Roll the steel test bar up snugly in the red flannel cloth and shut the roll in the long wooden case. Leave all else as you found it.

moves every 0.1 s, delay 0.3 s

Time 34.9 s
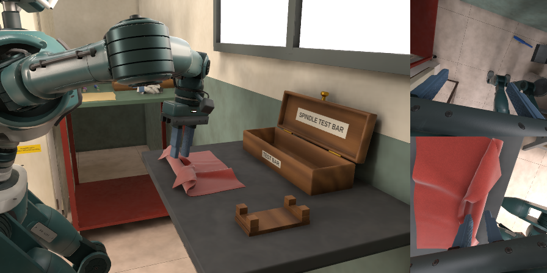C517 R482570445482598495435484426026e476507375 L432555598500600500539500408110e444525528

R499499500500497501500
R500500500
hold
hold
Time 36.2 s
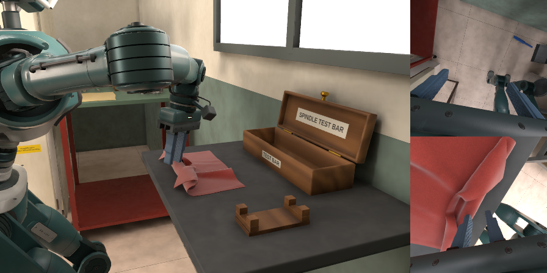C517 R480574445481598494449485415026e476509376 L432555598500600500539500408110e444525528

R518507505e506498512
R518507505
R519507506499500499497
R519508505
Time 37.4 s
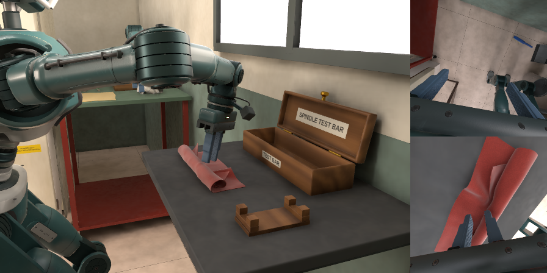C517 R501574452480598493449483415024e482509388 L432555598500600500539500408110e444525528

R474497491e492496485
R491499497
hold
hold
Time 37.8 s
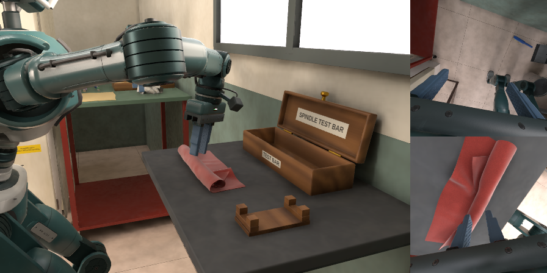C517 R490569448481598493449485415027e478507380 L432554597500600500539500408110e444525528

hold
hold
R498507499
R496513498
R499512499
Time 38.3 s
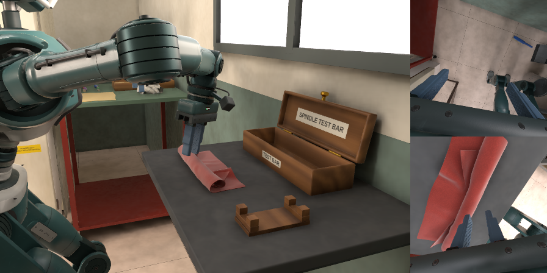C517 R489569448481598493449484415027e478506380 L432555598500600500539500408110e444525528

R504509502
R511507504
R516508505
R517508505
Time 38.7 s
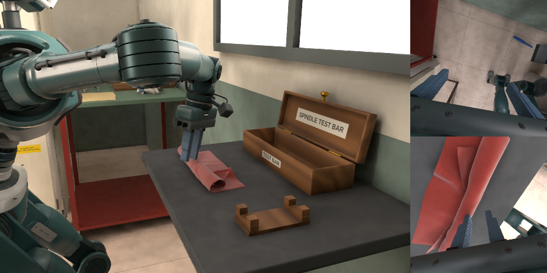C517 R489573448481598494449485415026e479508380 L432554598500600500539500408110e444525528

R517508505
R517508505
R517509505
R518508505499500501497
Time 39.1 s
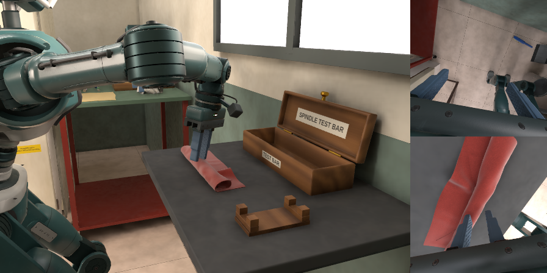C517 R496574450481598494449485415026e481509384 L432555598500600500539500408110e444525528

R519509505
R519510505
R518510505
R515506504e503498511
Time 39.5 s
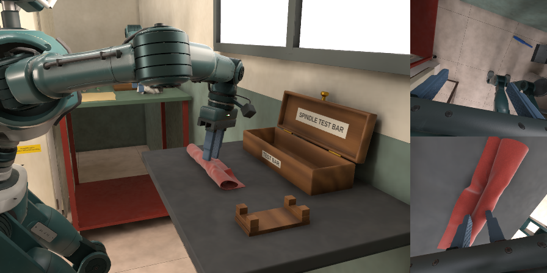C517 R504574453480598493449484415024e483509390 L431555598500600500539500408110e444525528

R510500503e501497506
R503491500501500499503e499496499
R494484498
R476485492
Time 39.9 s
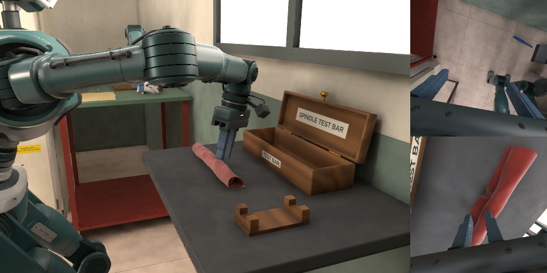C517 R511575455480598493449483415023e485509395 L432555598500600500539500408110e444525528

R463492487
R473497491
R491499497
hold
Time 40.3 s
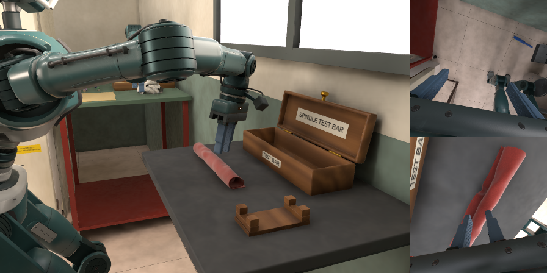C517 R504569453481598494449484415026e482507387 L432555598500600500539500408110e444525528

hold
R499507500
R500514500
R503513501
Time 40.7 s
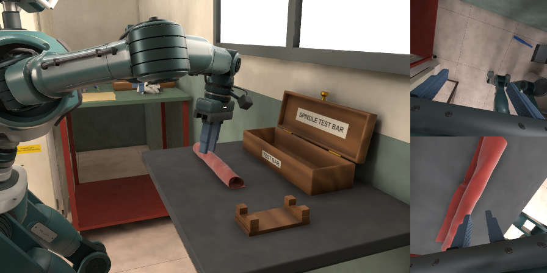C517 R500569451481598494449485415026e481507386 L432555598500600500539500408110e444525528

R507509503
R512507504
R516507505
R518507505
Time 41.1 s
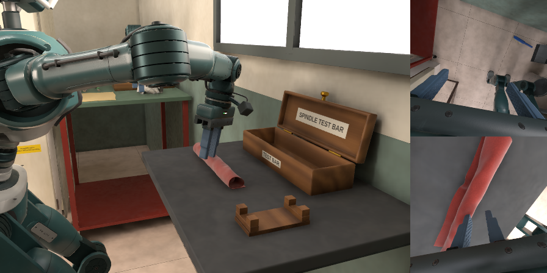C517 R500573451481598494449485415026e482509387 L432554598500600500539500408110e444525528

R518507505
R518507505
R519507505e505500516
R519507506499500500497
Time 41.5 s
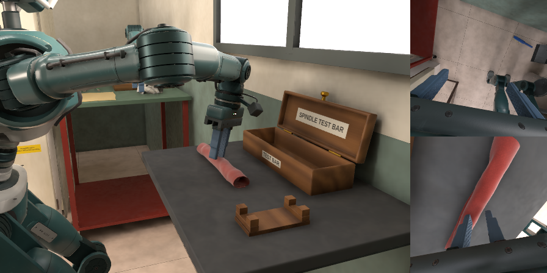C517 R507574454480598494449485415026e484510392 L432555598500600500539500408110e444525528

R520508506
R519508505
R518507505500499499500
R514502504
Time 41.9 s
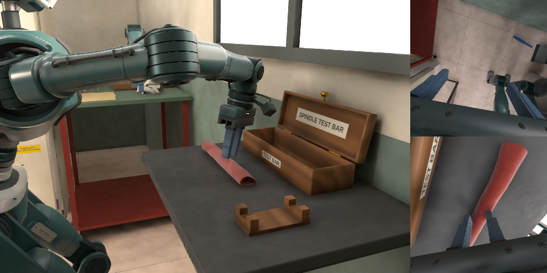C517 R516574457480598493449484415024e486510399 L432555598500600500539500408110e444525528

R509496503500500499504
R502489500500503499500
R495485498500505498504
R493490498501510496500
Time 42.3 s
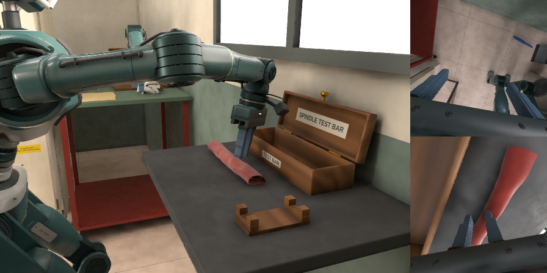C517 R522575459480598493450483415024e487511405 L432555598500600500539500408110e444525528

R494496498501515495505
R494500498500517495500
R493501498500517495504
R493501498500517495500
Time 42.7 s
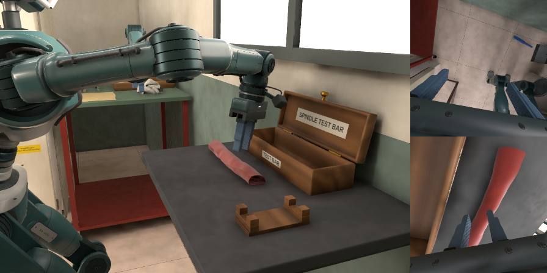C517 R520570458484599496439486422036e486508399 L432555598500600500539500408110e444525528

R493501498500517495505
R493501498500516495500e496494491
R493501497500517495504
R493501497500517495500
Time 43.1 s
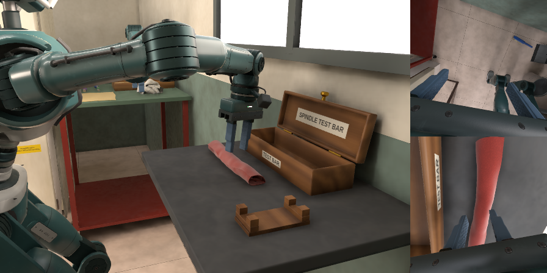C517 R517570457491600499420492440045e484507394 L432555598500600500539500408110e444525528

R494501497500515495500
R497500499500509497500
R499500500
hold
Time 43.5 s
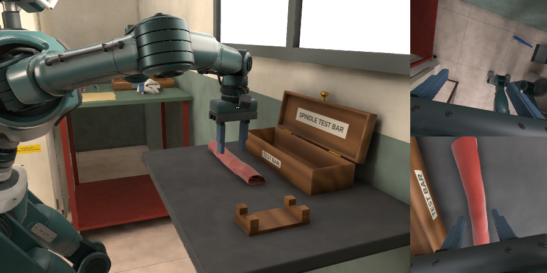C517 R514571456499600500407499463050e482505389 L432555598500600500539500408110e444525528

hold
hold
R503507501500500500497
R505514501
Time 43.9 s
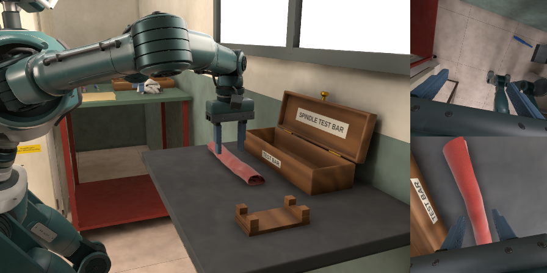C517 R514571456501600500405501468050e482505389 L432555598500600500539500408110e444525528

R504515501
R501512500
R500511500500500500500
R500510500
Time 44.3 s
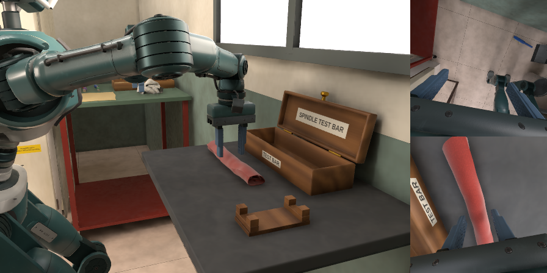C517 R515575456500600500405500468047e483507390 L432555598500600500539500408110e444525528

R500506500
R500502500
hold
R500500500500500500460
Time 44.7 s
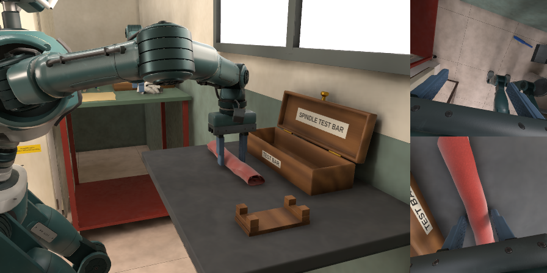C517 R515579456500600500405500468047e483508390 L432555598500600500539500408110e444525528

R500500500500500500460
R500500500500500500460
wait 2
R500500500500500500460
hold
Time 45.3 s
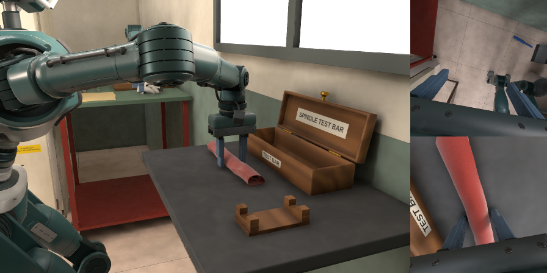C517 R515580456500600500405500468040e483508390 L432555598500600500539500408110e444525528

hold
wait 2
R500486500
R499472500
R499463501e496483499
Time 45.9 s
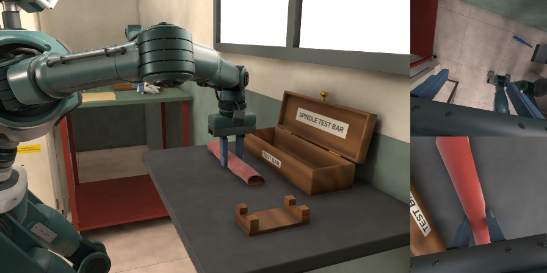C517 R515580456500600500405500468028e483508390 L432555598500600500539500408110e444525528

R499461500
R507464501500500499500
R517471501501500497500
R530482501502500495500
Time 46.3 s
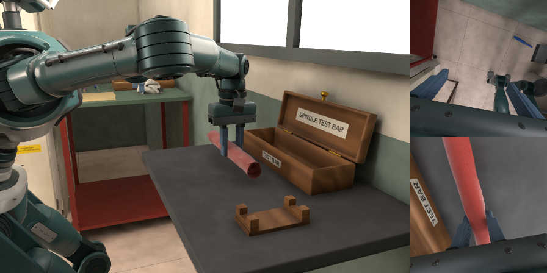C517 R515569456500600500405500468028e482503390 L432555598500600500539500408110e444525528

R540492501502499493500
R544497502502499492500
R544497503503499492500
R544497502503499493500
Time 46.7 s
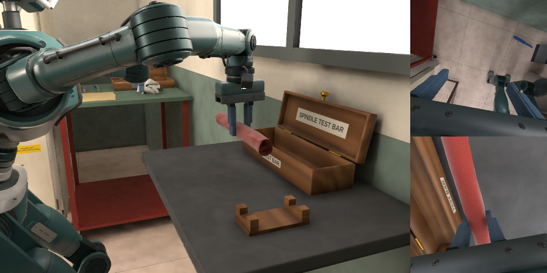C517 R525559456505600502406506468028e482501393 L432555598500600500539500408110e444525528

R544498502502500493500e505505519
R539503502502500493500e505506518
R531510502502499494500e504507515
R518517501
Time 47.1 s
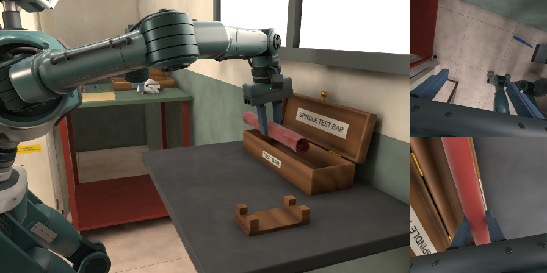C517 R545559457516599506407517467028e485504401 L432555598500600500539500408110e444525528

R506520500
R499519500500500501500
R497516499499500503500
R494512498498500505500
